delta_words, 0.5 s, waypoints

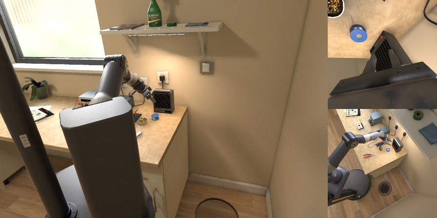R -118 583 1313, 41 80 43, -52 -18 84, 38. Camera 1466, -3 45 89, 100 7 0

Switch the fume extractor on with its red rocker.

R left 5 down 71 away 22 tipnear 4 ccw 13 tipright 12
